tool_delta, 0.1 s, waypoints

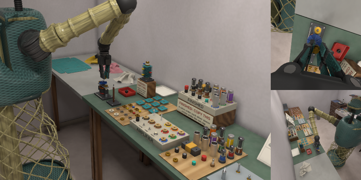R -196 662 1858, 0 100 0, 84 0 55, 19. Base. Camera 819, 1 38 92, 100 -2 0

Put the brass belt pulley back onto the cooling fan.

R507494503500501500489 B500500500
